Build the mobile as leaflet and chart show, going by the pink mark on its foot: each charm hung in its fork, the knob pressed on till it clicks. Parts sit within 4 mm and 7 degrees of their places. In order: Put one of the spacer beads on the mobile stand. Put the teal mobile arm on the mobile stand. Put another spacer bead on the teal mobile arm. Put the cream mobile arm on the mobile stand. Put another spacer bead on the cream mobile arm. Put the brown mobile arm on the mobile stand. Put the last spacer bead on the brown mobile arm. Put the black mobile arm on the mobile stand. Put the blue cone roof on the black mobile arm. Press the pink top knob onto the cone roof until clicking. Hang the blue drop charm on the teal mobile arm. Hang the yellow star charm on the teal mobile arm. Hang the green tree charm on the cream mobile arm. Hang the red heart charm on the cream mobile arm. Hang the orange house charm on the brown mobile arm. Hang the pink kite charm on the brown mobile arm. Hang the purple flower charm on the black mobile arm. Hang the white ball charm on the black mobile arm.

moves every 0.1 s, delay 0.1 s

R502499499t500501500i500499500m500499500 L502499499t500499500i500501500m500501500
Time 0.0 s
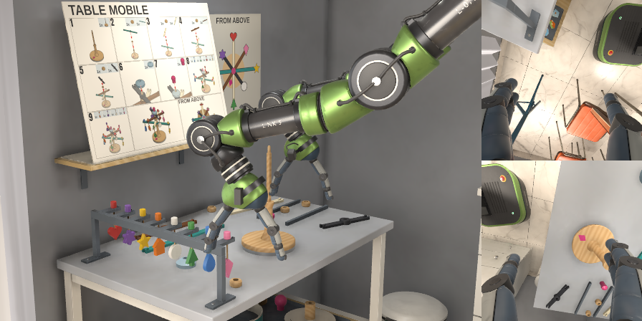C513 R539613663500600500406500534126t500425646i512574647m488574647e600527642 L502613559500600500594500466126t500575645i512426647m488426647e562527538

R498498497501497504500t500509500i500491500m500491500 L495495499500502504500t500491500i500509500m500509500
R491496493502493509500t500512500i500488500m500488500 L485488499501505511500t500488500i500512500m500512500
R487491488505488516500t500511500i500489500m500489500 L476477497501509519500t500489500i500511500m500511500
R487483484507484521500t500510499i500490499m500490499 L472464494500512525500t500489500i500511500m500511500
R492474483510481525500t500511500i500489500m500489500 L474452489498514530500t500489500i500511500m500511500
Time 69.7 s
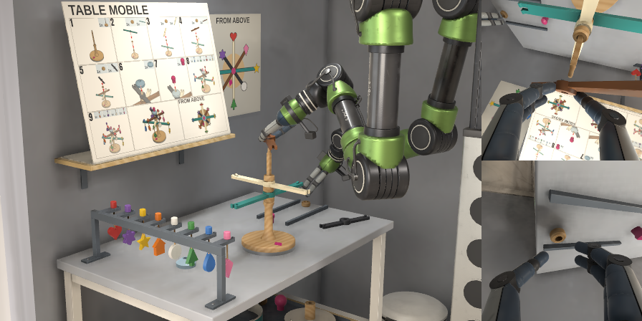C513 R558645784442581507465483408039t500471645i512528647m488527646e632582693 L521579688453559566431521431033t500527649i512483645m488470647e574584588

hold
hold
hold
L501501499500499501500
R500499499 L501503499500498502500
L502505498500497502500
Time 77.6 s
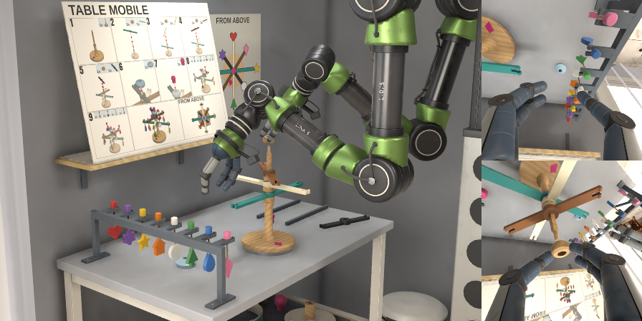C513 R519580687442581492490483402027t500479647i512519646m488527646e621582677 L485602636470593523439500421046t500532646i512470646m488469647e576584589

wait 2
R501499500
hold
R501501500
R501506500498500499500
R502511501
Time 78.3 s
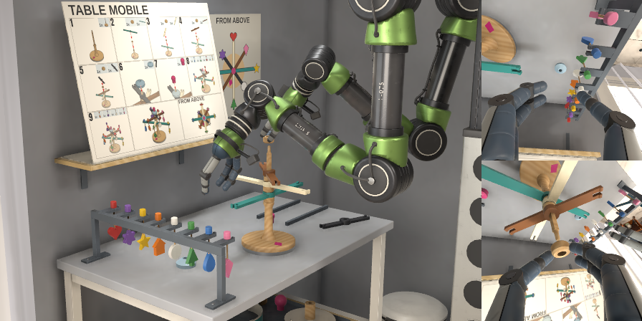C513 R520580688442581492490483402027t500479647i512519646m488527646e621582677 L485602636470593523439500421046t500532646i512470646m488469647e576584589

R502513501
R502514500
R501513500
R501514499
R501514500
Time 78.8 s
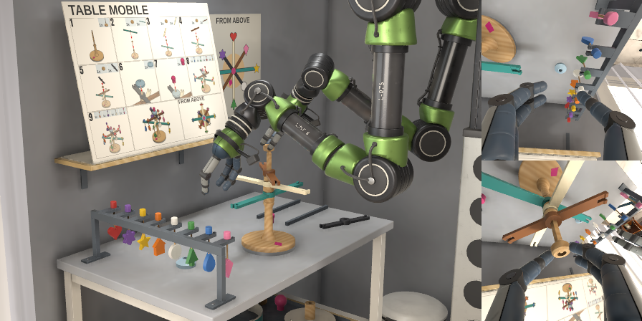C513 R520587688443581490490481402027t500479647i512519646m488527646e624582678 L485602636470593523439500421046t500532646i512470646m488469647e576584589

R501518500
R501524500
R501527500
R501524499
R501516499
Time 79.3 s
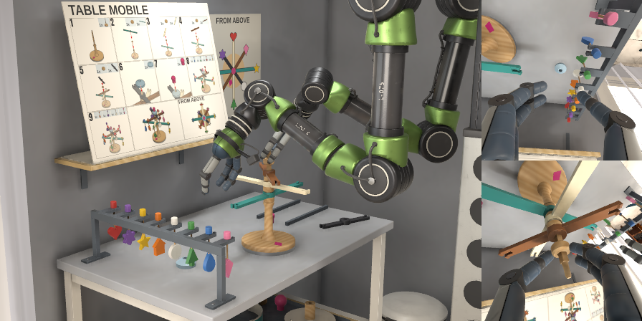C513 R520597688443581490490481402027t500479647i512519646m488527646e629583678 L485602636470593523439500421046t500532646i512470646m488469647e576584589

hold
R501503500
R501500500
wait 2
Rt500503499i500495499
Rt500501500i500499500
Rt500498500i500501500m500502500
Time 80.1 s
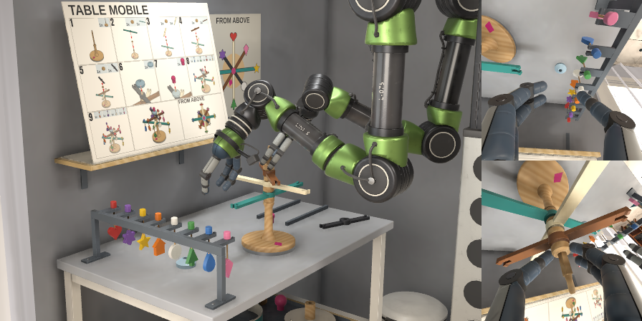C513 R520599688442581490490481402027t500479647i512520646m488527646e630583678 L485602636470593523439500421046t500532646i512470646m488469647e576584589

Rt500497500i500503500m500503500
Rt500496500i500504500m500505500
Rt500489499i500508500m500508500
Rt500492499m500505500
Rt500495499m500501500
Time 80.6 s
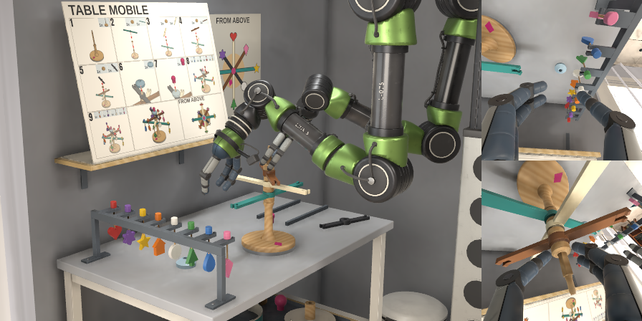C513 R520599688442581490490481402037t500474647i512524646m488532646e630583678 L485602636470593523439500421046t500532646i512470646m488469647e576584589

Rm500497500
Rt500501499m500495500
R502494500
R504484500
R513479499500499500500
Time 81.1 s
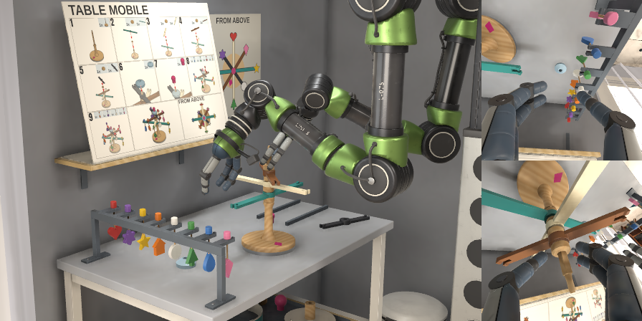C513 R520598688442581490490481402043t500470645i512529646m488530646e630583678 L485602636470593523439500421046t500532646i512470646m488469647e576584589

R525483496500498499500
R540497496500496499500
R553513499500494498500
R559528508499492497500
R558536520499492496500 L502499500
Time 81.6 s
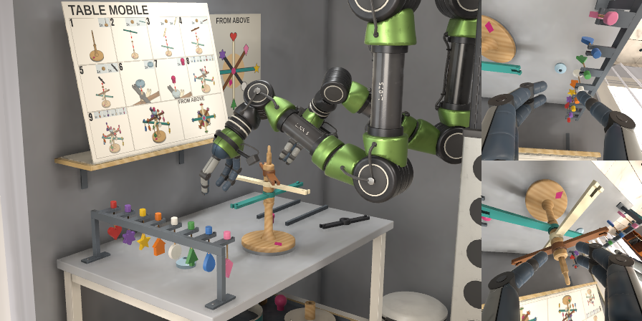C513 R535596687445582487495481402042t500470645i512529646m488529646e640584678 L485602636470593523438500421046t500532646i512470646m488469647e576584589

R553539531499492496500
R546539539499493497500
R541539545499494497500
R537539549500495498500
R535538552501495499500
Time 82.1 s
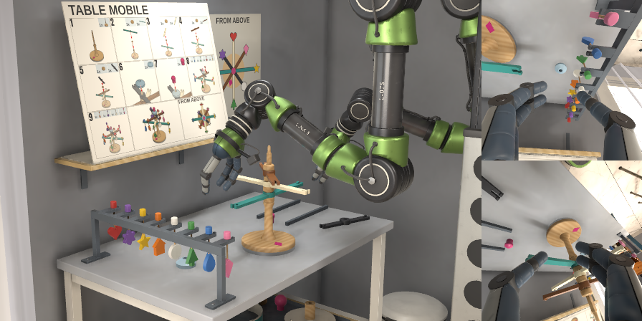C513 R556614702451585479505479402042t500470645i512529646m488529646e664581672 L485602636470593523439500421046t500532646i512470646m488469647e576584589

R534538553501496500500
R535539553502497501500
R535539553502497503500
R537539550503498504500
R538538547503498505500
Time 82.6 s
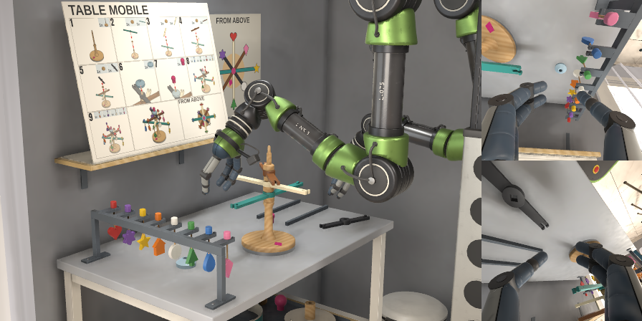C513 R572631726451584476512480403042t500470645i512529646m488529646e661580659 L485602636470593523439500421046t500532646i512470646m488469647e576584589

R534536537503499505500
R525531525503499504500
R515523513502500503500
R507512505
hold
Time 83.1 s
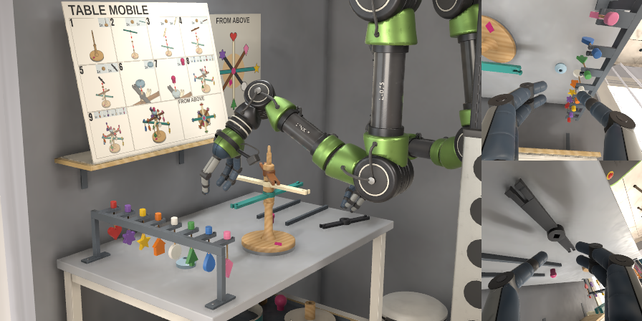C513 R583645739446581478515483403042t500470645i512529646m488529646e652581657 L485602636470593523439500421046t500532646i512470646m488469647e576584589

hold
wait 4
R500500499
hold
hold
hold
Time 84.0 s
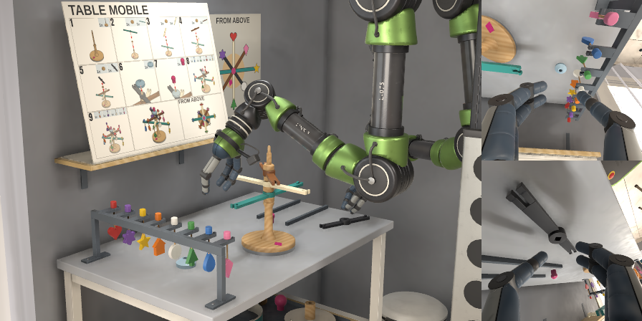C513 R583646739446581478515484402042t500470645i512529646m488529646e652581657 L485602636470593523439500421046t500532646i512470646m488469647e576584589

R498509499500499500500
R495518499
R494523499500499501500
R495521499500499501500
R497513499
R499506499
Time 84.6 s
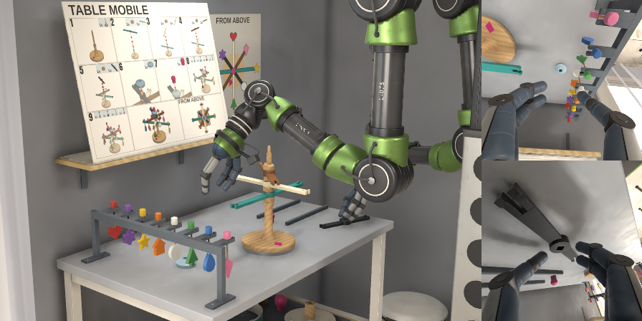C513 R581653738446581477516484403042t500470645i512529646m488529646e651582659 L485602636470593523439500421046t500532646i512470646m488469647e576584589

hold
hold
Rt500498500i500495500
Ri500492499
Rt500504502i500492498
Ri500492498
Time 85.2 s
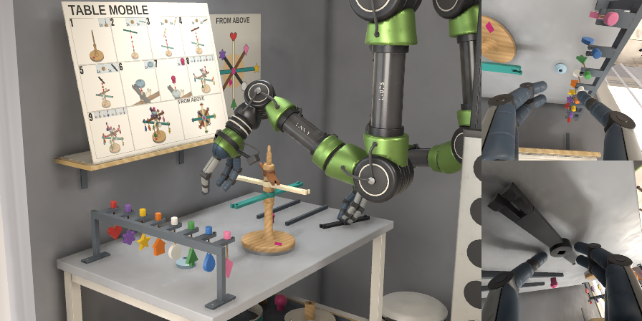C513 R581654738445581477517484403041t500469645i512526646m488529646e651582660 L485602636470593523439500421046t500532646i512470646m488469647e576584589

Ri500493499
Ri500494500
Ri500494499
Ri500493499
hold
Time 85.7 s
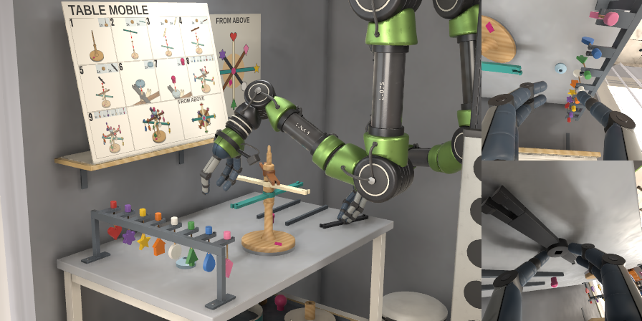C513 R581654739445581478517485403034t500472647i512518645m488529646e651582660 L485602636470593523439500421046t500532646i512470646m488469647e576584589

hold
hold
R500489498
R498475498
R492455498499500501500
R486442495499501502500i500496499
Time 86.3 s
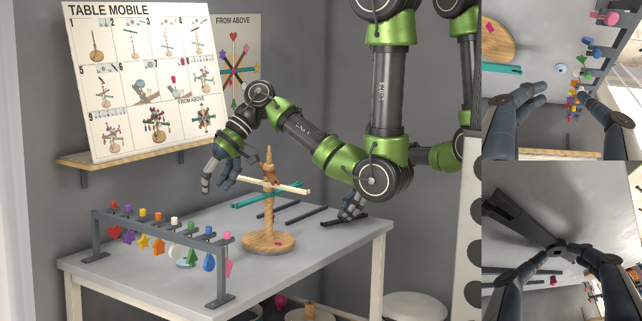C513 R580649738446581477517484403034t500471647i512516645m488529646e652581658 L485602636470593523439500421046t500532646i512470646m488469647e576584589

R478434491499502503500
R472432487499504503500
R466433482499506503500
R462435478500508503500
R459439472500510503500
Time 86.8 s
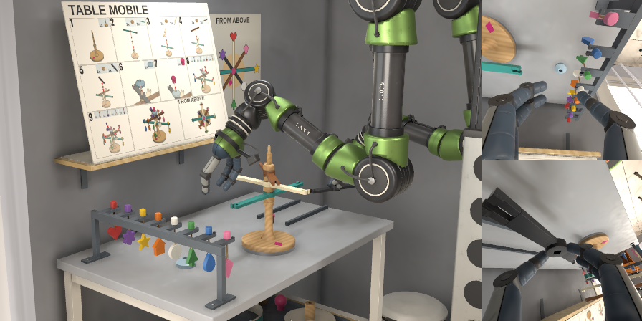C513 R570623734442579479513484402034t500471647i512516645m488529646e656581659 L485602636470593523439500421046t500532646i512470646m488469647e576584589

R458442468500512502500
R457446462500513501500
R456449459500514500500
R455453455500513500500
R454457452500513499500
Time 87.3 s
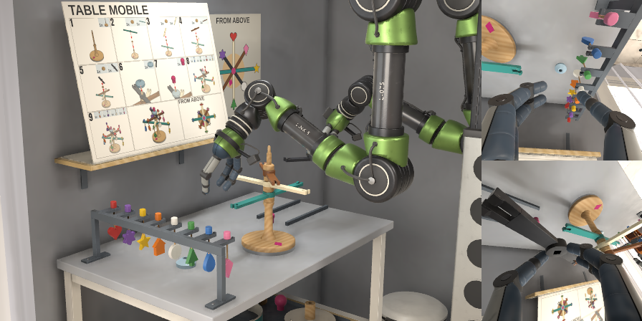C513 R549596718438578493493485401034t500471647i512516645m488529646e653583674 L485602636470593523439500421046t500532646i512470646m488469647e576584589

R453461449499511498500
R453465447499510498500
R453470446498508497500
R455477448498506497500
R464490458498504498500
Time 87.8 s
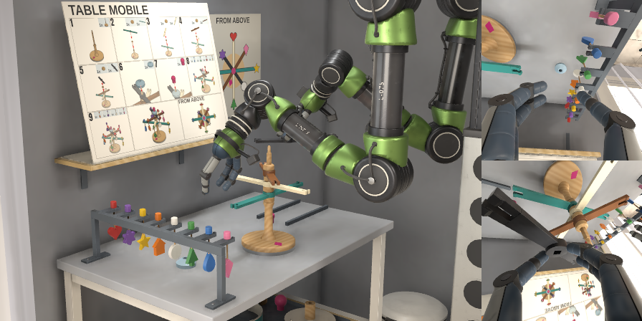C513 R530581698439580502477485404034t500471647i512516645m488529646e631583678 L485602636470593523439500421046t500532646i512470646m488469647e576584589

R476502471498502499500
R489506485
hold
hold
hold
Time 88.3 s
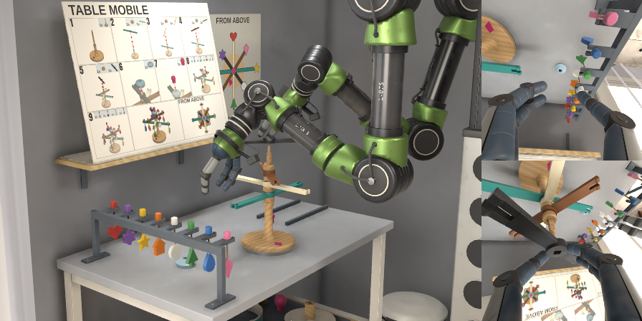C513 R519580686441581503473484405034t500471647i512516645m488529646e618581676 L485602636470593523439500421046t500532646i512470646m488469647e576584589

hold
R501500500
hold
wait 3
R502499501
hold
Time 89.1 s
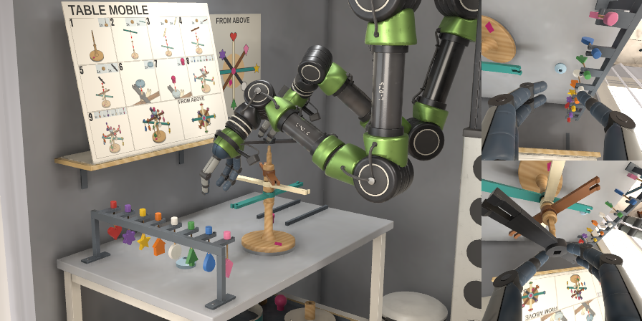C513 R519580686441581503473483405034t500471647i512516645m488529646e618581676 L485602636470593523439500421046t500532646i512470646m488469647e576584589

hold
hold
R501501500501501500500
R501502500502503500500
R500504500502503500500
R500506499502503500500
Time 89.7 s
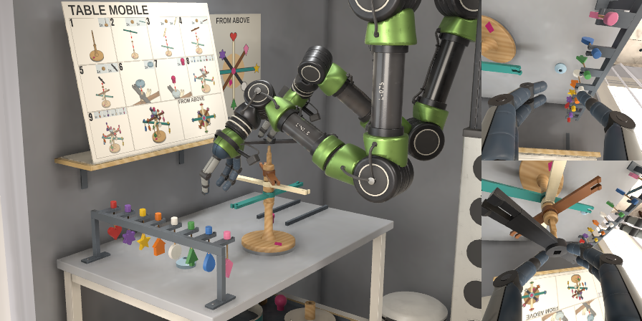C513 R519580687441581504472484405034t500471647i512516645m488529646e618581676 L485602636470593523439500421046t500532646i512470646m488469647e576584589

R501509500
R501512500
R501513500500501500500
R501514500
R502514500
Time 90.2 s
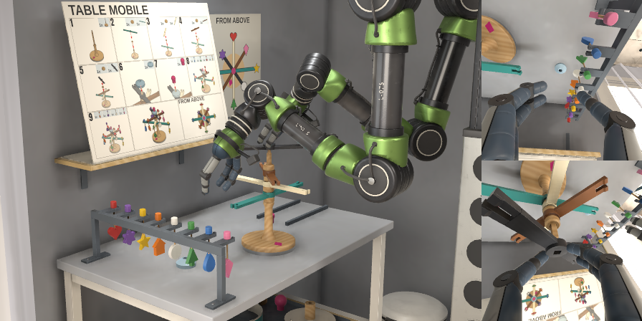C513 R519585687442581507469486406034t500471647i512516645m488529646e620581675 L485602636470593523439500421046t500532646i512470646m488469647e576584589

R502514500
R502514500
R501514500
R501514500
R501513500
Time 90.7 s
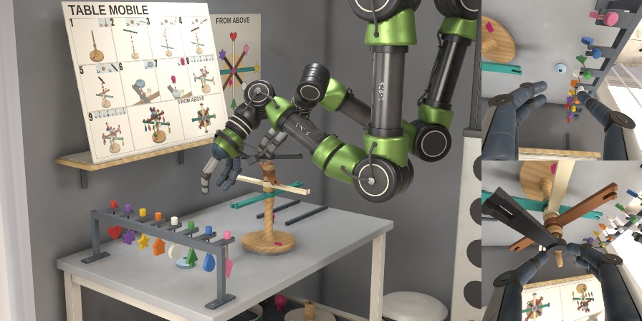C513 R519591687442581508469486406034t500471647i512516645m488529646e623582676 L485602636470593523439500421046t500532646i512470646m488469647e576584589

R502509500
hold
hold
hold
Rt500501500i500498500 L497505511501500494500t500507500i500492501m500493500
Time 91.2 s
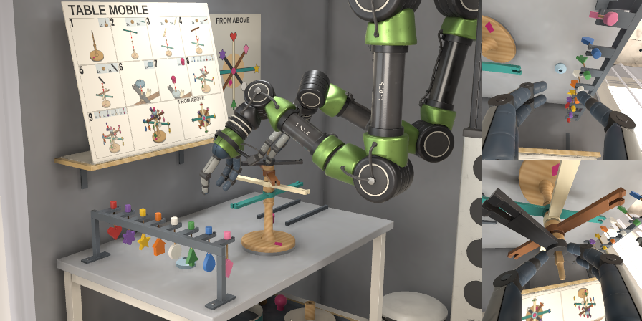C513 R519595687442581507469486406034t500471647i512516645m488529646e625582676 L485602636470593523439500421046t500532646i512470646m488469647e576584589

Rt500501500i500499500 L492513523501499489500
Rt500498500i500501500m500502500 L488525539502498485500
Rt500497500i500503500m500503500 L487536549501498484500i500497500
Rt500495500i500504500m500505500 L487547552500500485500
R501497500t500494499i500511500m500506500 L486554549498501487500
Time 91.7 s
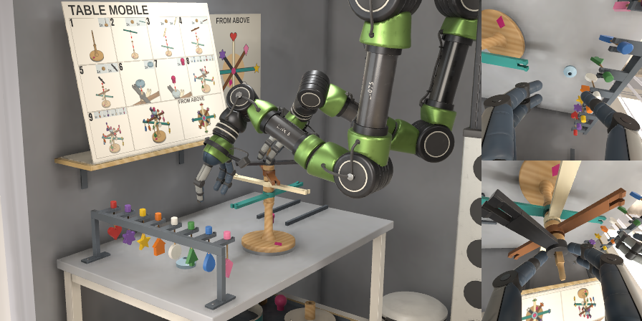C513 R519595687442581508469486406038t500469648i512518646m488531646e625582676 L481612650487596524441512420059t500539646i512462647m488463647e561583601

R503488499t500498498i500511500m500503500 L483560537496503490500
R506478499t500501498i500509500m500499500 L479563523492505493500
R511467504500499500500i500505501m500496501 L474559499487505496500
R515461512 L470550480484504499500
R515464532500498501500t500501500m500497500 L474535471486502500500
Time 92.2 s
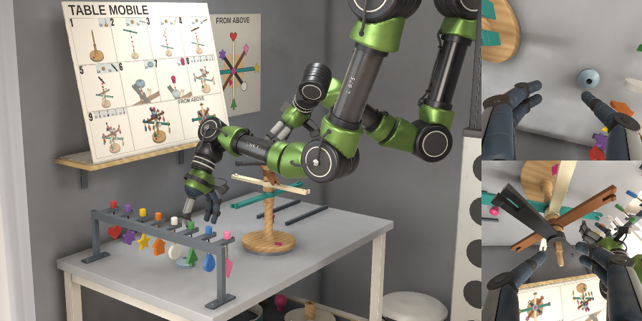C513 R521589687442581507469486406047t500467646i512529646m488533646e623582676 L473636662501599515439512422060t500539646i512462647m488462647e550579612

R512473550500498501500i500501500 L482523474490501501500
R509489565 L491511483494500502500
R506501570
R504511572501502500500 L500500498
R502515571501503500500
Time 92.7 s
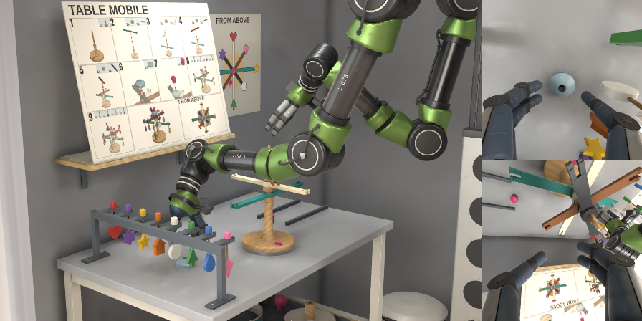C513 R525579708441581505472485405046t500468646i512531647m488530646e623582680 L465647653501600500438500422060t500539646i512462647m488462647e544576614

R501515569502503499500
R501514565
R502511554501501500500
R502508541
R502504524500500501500
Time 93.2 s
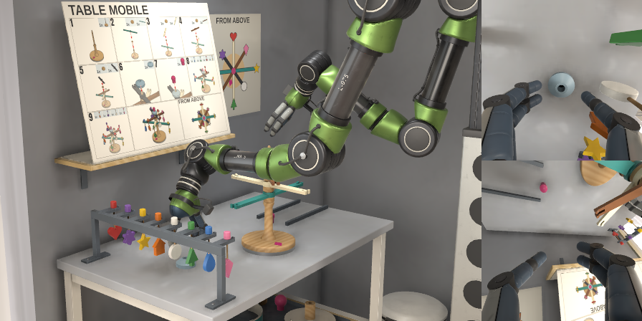C513 R526586738442581508469487406046t500468646i512531647m488530646e621581687 L465647653500600500438500422060t500539646i512462647m488462647e544576614

hold
hold
hold
hold
hold
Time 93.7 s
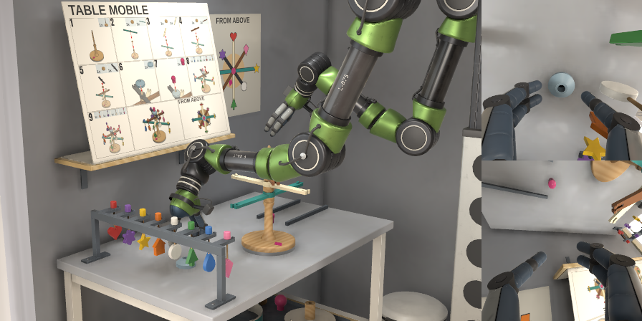C513 R526587744442581507469486406046t500468646i512531647m488530646e621581689 L465647653500600500438500422060t500539646i512462647m488462647e544576614

hold
R500500499
hold
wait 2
L501509499
L501519499
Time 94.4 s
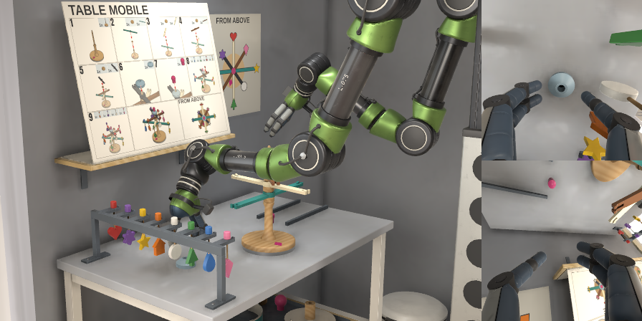C513 R526587744442581508469486406046t500468646i512531647m488530646e621581689 L465647653500600500438500422060t500539646i512462647m488462647e544576614

L500524499500499500500
L500521499
L501513500
L501505500
hold
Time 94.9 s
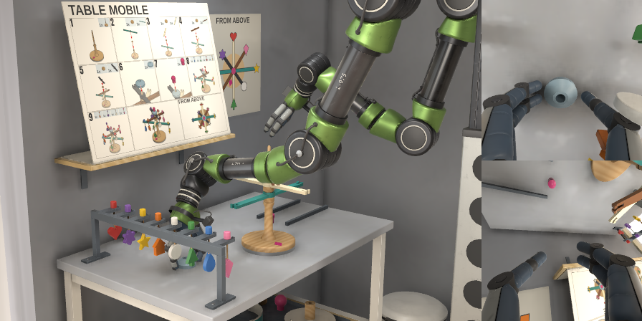C513 R526587744442581508469486406046t500468646i512531647m488530646e621581689 L465655653500600500439500421060t500539646i512462647m488462647e542575616

hold
hold
Lt500496500i500504500m500504500
Lt500495500i500505500m500505500
hold
Lt500495500i500505500m500505500
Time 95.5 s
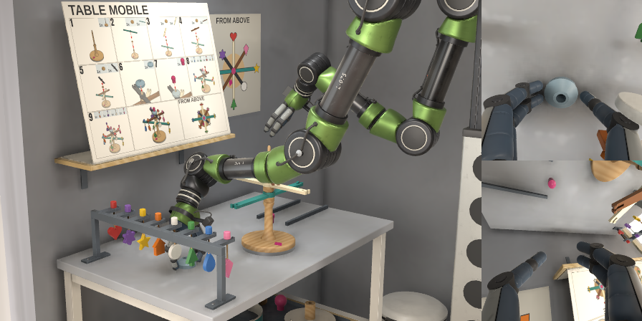C513 R526587744442581507469486406046t500468646i512531647m488530646e621581689 L465655653500600500439500421054t500536646i512464647m488466647e542575616

Lt500495500i500505500m500505500
Lt500494500i500505500m500505500
Lt500494500i500505500m500505500
Lt500499500i500505500m500501500
Lt500498500i500501500
Lt500495498i500503499m500504499
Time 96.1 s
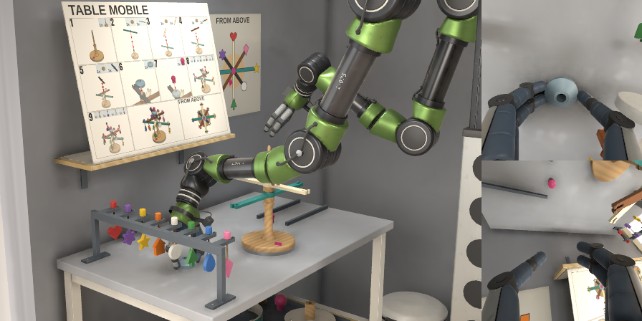C513 R526587744442581508469486406046t500468646i512531647m488530646e621581689 L465655653500600500439500421046t500532646i512469647m488469647e542575616

L502500499t500494498
L504492501500501499500
L507481505500503500500m500504499
L514466514499508501500i500504499
L523456522499513502500
L529447525499519503500
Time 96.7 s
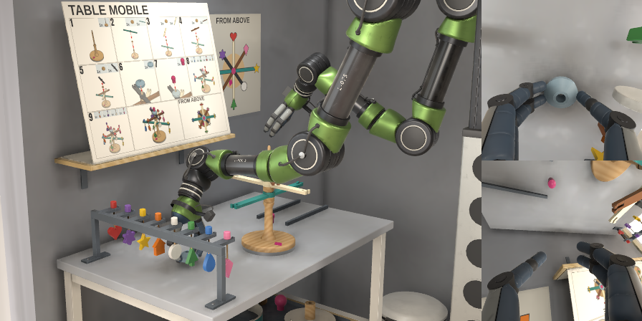C513 R526587744442581508469486406046t500468646i512531647m488530646e621581689 L467650655500600500436500424045t500531645i512469646m488469647e545576615

L532441525499523503500
L532437522500525503500
L532435518500527503500
L531434515501528502500
L532434512501530502500
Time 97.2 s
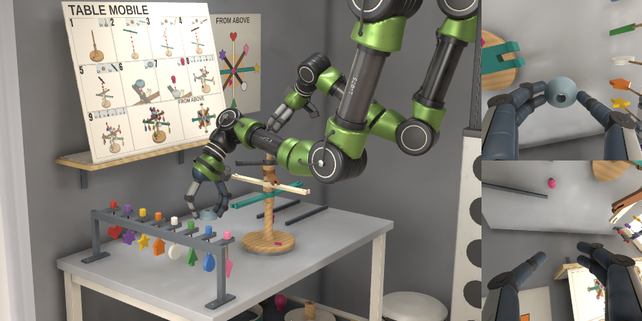C513 R526587744442581507469486406046t500468646i512531647m488530646e621581689 L480624665494600500414495449045t500531645i512469646m488470646e556580611

L532434511502532501500
L534434511502534501500
L536436512501536500500
L538439514500537499500
L541446519499538498500
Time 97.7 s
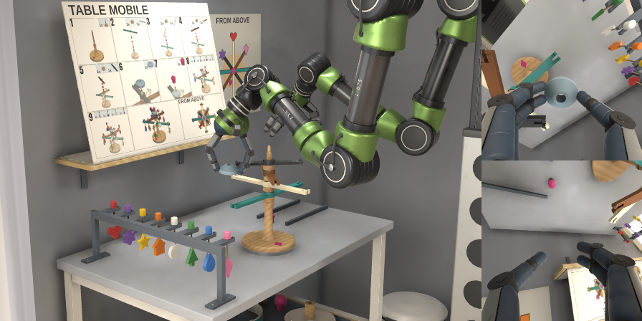C513 R526587744442581507469486406046t500468646i512531647m488530646e621581689 L495595671493600505400493496045t500531645i512469646m488470646e561582608

L544454524498539497500
L547469531496537497500
L546484536495534497500
L537502531495525498500
L524513521497515499500
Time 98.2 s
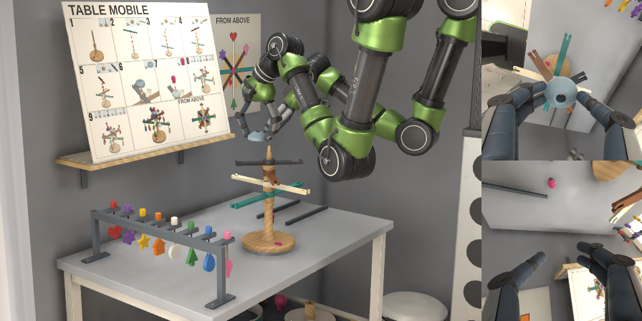C513 R526587744442581508469486406046t500468646i512531647m488530646e621581689 L516577684499600502416498555045t500531645i512469646m488470646e561580617

L512514510
L505507503500502499500
L501502500
hold
hold
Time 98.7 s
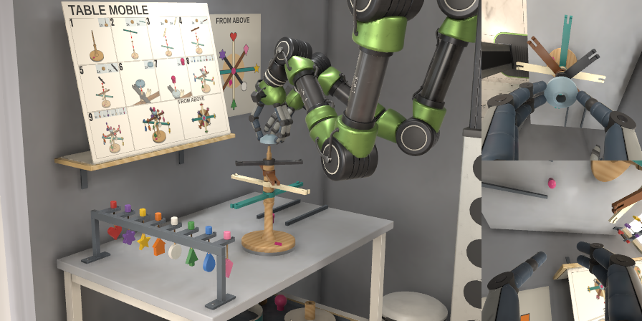C513 R526587744442581507469486406046t500468646i512531647m488530646e621581689 L520581688500600500422500562045t500531645i512469646m488470646e562580616

hold
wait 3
L500499498
hold
hold
hold
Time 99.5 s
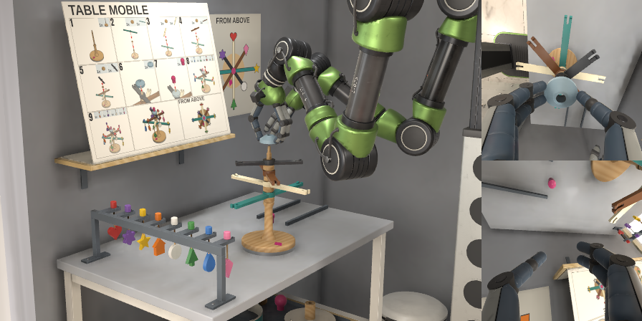C513 R526587744442581507469486406046t500468646i512531647m488530646e621581689 L520581688500600500422500562045t500531645i512469646m488470646e562580616

L501504499
L501509500500500499500
L501512500
L501513499
L501513499
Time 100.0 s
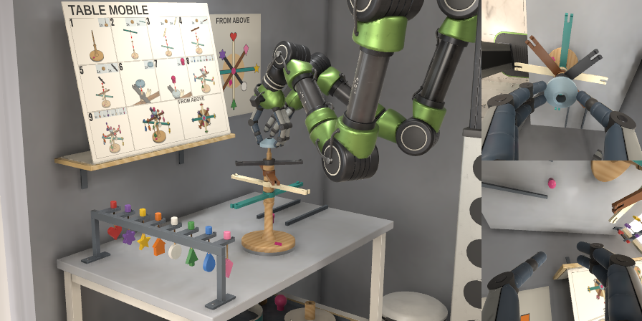C513 R526587744442581507469486406046t500468646i512531647m488530646e621581689 L520584688501600500422501562045t500531645i512469646m488470646e562580615

L501513499
L501512499
L501512499
L500512499
L500512499
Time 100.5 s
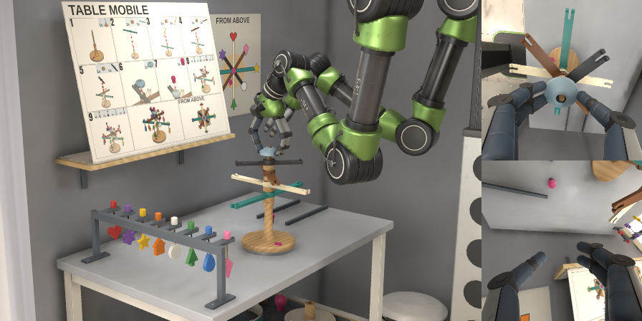C513 R526587744442581507469486406046t500468646i512531647m488530646e621581689 L520590688501600500421501562045t500531645i512469646m488470646e564581612

L501508499
hold
hold
hold
R500510499499495496500t500505500i500495500m500495500 Lt500498500i500502500m500502500
R499522498499489493500 Lt500499500i500501500m500500501
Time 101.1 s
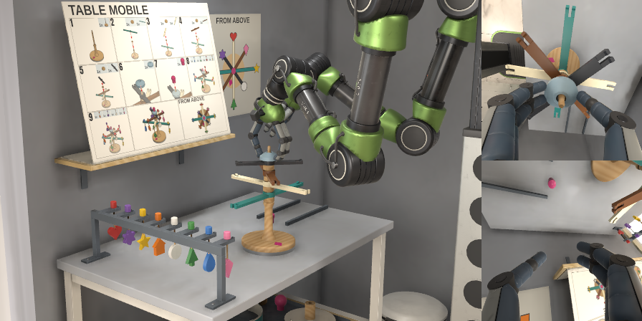C513 R526587744442581507469486406045t500468646i512531647m488530646e620581689 L520593688501600500422501562045t500531645i512469646m488470646e565582610

R498537498499482488500t500505500i500495500 Lt500501500i500498500m500498500
R498546497500476485500t500504499i500497499 Lt500503500i500497500m500497500
R497552497502472482500t500501500i500499500m500500501 Lt500504500i500496500m500496500
R497553497504470482500m500499500 L500498499t500508500i500493500m500493500
R497552496506470482500 L500489499
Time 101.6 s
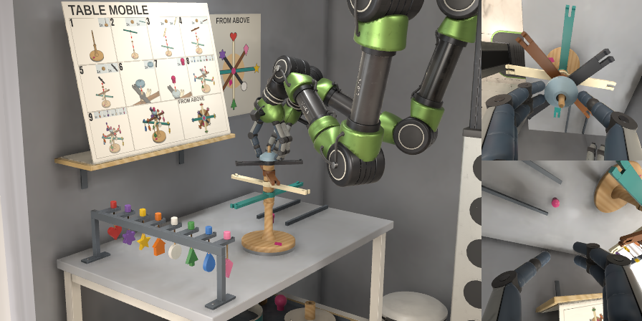C513 R525603743458590493494489401034t500474645i512525646m488526647e619580691 L520593688501600500422501562050t500534645i512466646m488467647e565582610

R497551495507470483500m500499500 L500479498i500496500
R497550495509470484500 L498470494501496499500
R497551495511470485500 L494469486501489498500
R497552494512472487500 L486481473503479496500m500499500
R498552495511475489500 L480497462504470494500
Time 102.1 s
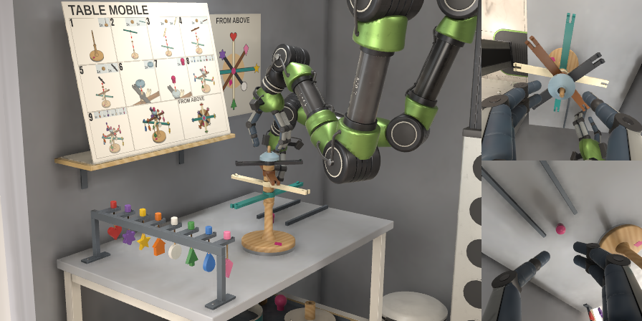C513 R524627742488599491538496408035t500473646i512526647m488525647e614579692 L519584686502600501419501558062t500541645i512461646m488461647e563581614

R499545495508483493500 L477511454505465493500
R500534497505490497500 L476516451506463494500
R500520498 L477518451507463495500
L478519451507462496500
L478518451507463497500
